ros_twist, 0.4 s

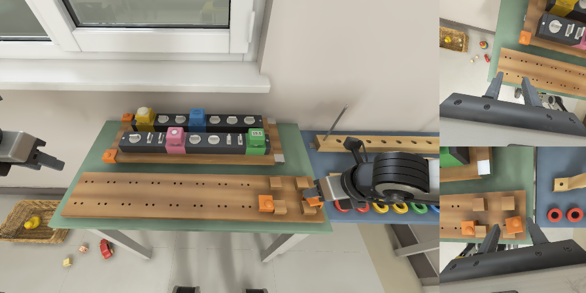R 334 -249 83, 30 12 -95, 19 -98 -6, 56. L 332 388 191, 28 1 -96, 0 -100 0, 40. Base. Head 2 52. Camera 115 2 540, 62 2 -78, 3 -100 0

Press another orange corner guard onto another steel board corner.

right_twist: {linear: {x: 0.000, y: -0.002, z: -0.001}, angular: {x: 0.00, y: 0.00, z: 0.00}}
right_gripper: {position: 0.056}
left_twist: {linear: {x: -0.138, y: 0.011, z: 0.034}, angular: {x: 0.00, y: 0.21, z: 0.00}}
left_gripper: {position: 0.040}
cmd_vel: {linear: {x: 0.000, y: 0.000}, angular: {z: 0.000}}
head: {pan: 0.00, tilt: 0.00}
